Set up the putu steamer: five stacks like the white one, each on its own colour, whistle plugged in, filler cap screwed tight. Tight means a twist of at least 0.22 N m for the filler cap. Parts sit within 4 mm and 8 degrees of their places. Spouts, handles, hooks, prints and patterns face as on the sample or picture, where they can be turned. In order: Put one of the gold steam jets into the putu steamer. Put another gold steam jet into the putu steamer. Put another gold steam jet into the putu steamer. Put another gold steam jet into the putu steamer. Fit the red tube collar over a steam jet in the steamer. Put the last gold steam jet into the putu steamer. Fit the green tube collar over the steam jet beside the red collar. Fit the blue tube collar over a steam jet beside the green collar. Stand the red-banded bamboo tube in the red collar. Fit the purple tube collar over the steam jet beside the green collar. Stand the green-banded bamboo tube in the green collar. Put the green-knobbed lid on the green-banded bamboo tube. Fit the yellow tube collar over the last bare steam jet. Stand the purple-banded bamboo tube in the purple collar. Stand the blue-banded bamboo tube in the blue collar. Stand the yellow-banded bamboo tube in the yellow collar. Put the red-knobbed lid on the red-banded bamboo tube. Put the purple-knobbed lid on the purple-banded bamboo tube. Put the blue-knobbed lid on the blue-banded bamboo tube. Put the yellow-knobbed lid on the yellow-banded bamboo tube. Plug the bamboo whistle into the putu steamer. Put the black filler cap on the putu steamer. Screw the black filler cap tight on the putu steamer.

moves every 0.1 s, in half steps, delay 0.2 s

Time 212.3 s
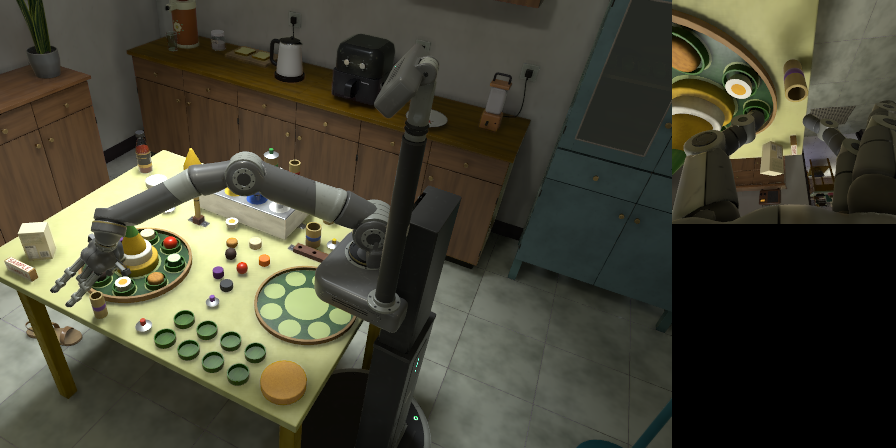C537 R337787537464592517445494417053t500461676i530619662m500537678r470624657e453685542

R498514495
hold
R500500500
hold
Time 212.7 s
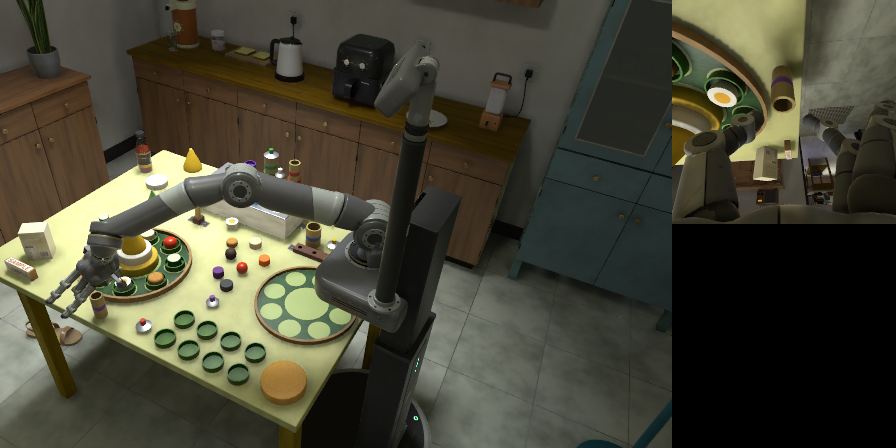C537 R335792533463591518445494416053t500461676i530619662m500537678r470624657e451692538

hold
R500506500
R500514500
R500526500
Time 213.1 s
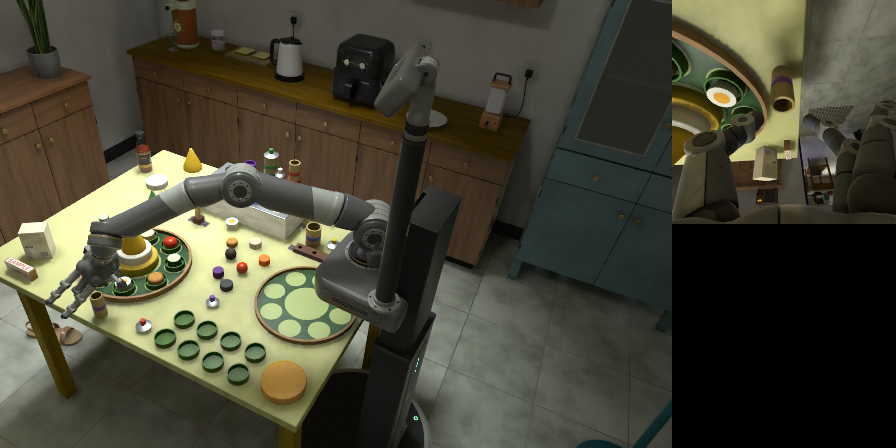C537 R335792533463591518446494416053t500461676i530619662m500537678r470624657e451692538

R500532500
R503534501t500503500i500505496m500496500r500499501
R503530501i500506495m500498500r500501500
R500522500t500505500m500496500
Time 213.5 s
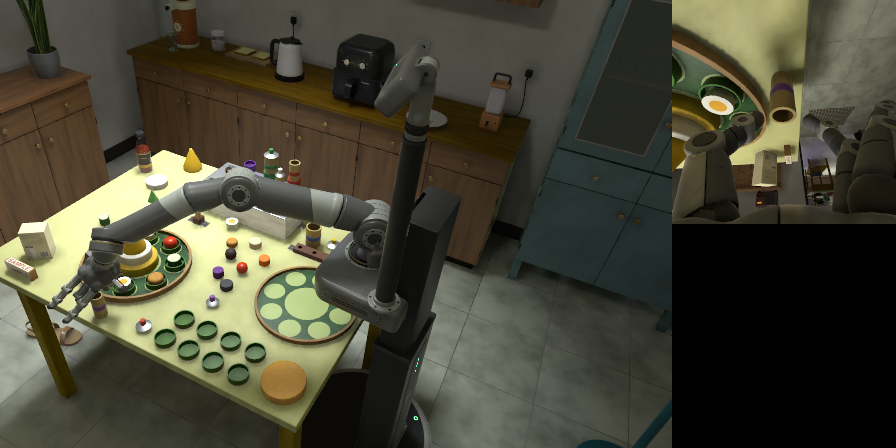C537 R335798533463591518446494416053t500461676i530619662m500537678r470624657e450695538

R500516500t500505500m500496500
Rt500505500
R500502500t500505500m500496500
Rt500505500m500496500
